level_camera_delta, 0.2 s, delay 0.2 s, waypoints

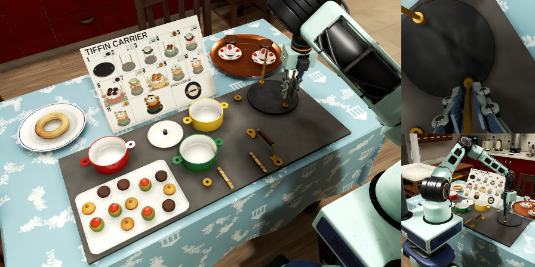R 291 729 806, 0 100 1, 99 0 12, 17. Base. Camera 829, -2 76 65, 100 2 0

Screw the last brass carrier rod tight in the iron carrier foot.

R500500500500489499510 B500500500
